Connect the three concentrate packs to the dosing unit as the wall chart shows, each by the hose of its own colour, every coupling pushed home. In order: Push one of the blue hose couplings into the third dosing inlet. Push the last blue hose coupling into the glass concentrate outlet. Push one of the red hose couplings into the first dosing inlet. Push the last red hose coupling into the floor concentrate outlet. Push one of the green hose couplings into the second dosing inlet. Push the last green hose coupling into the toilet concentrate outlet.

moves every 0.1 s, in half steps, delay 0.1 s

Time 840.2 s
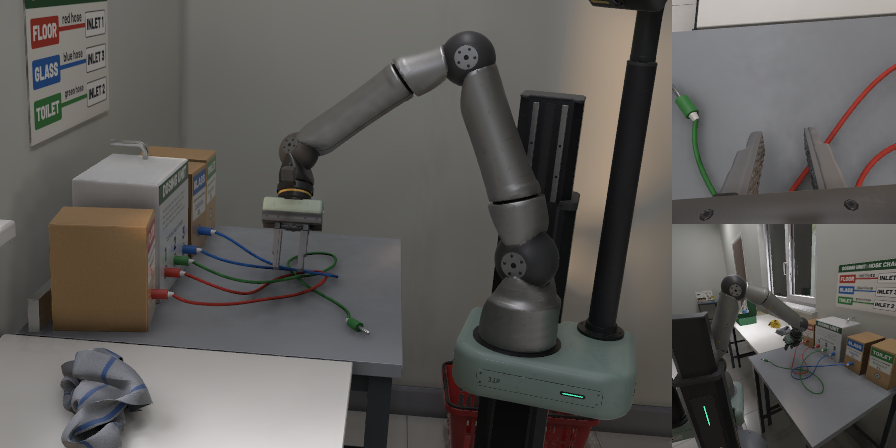C516 R486628622500582442400500500033e561531646

R576512471500446500500
R579518471502448499500
R579520471502452499500e508496494
R567518475500460500500
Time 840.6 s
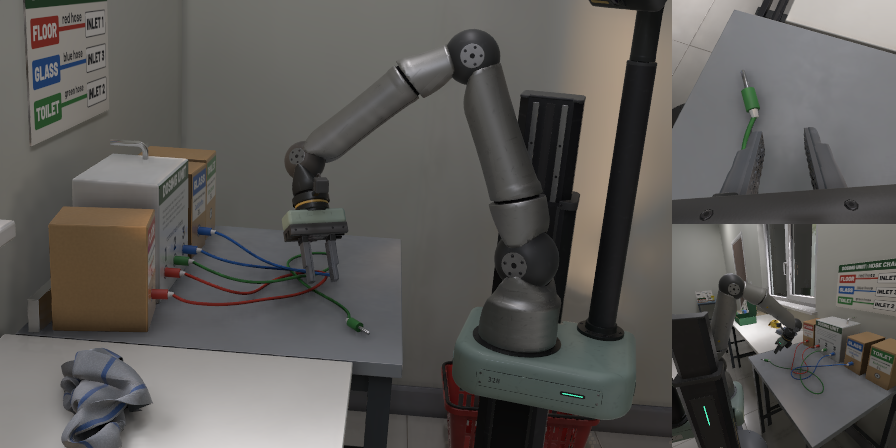C516 R503631616522582447408500461033e563530644

R546514484499474498500
R525508490499486498500
R510502497500494500500
R502500499
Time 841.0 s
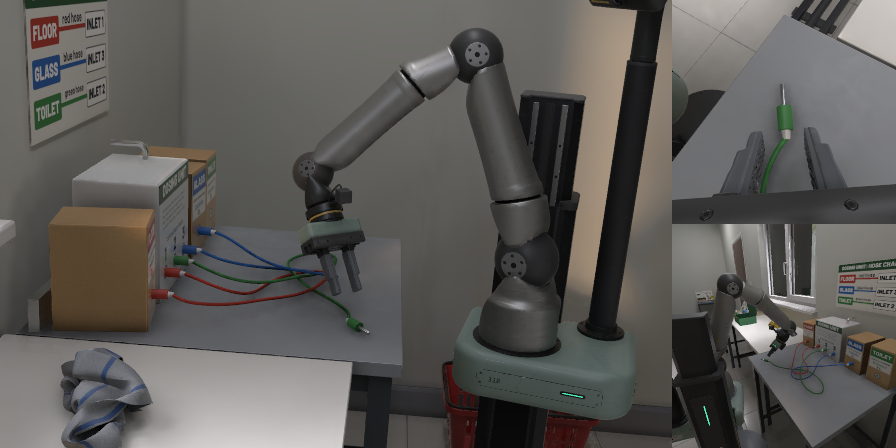C516 R512634612531582451416500446033e564529643

hold
hold
R506512488502500499500
R513526477
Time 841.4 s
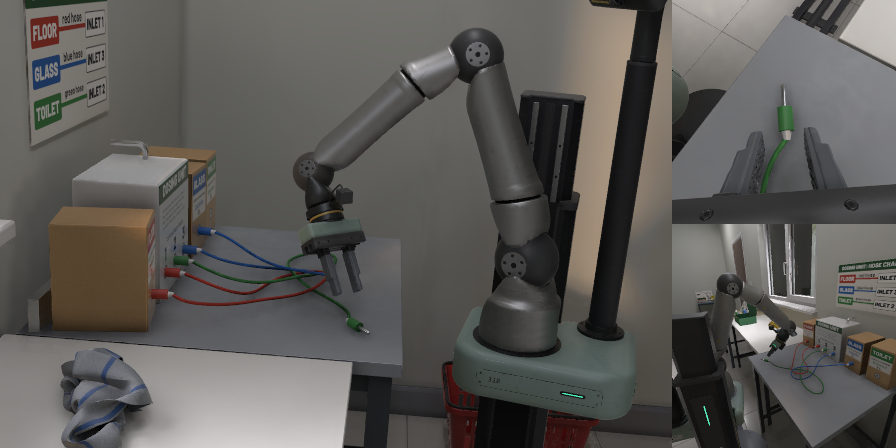C516 R512634612531582452416500445033e564529642

R518542471
R518550471
R511544481
R503530495
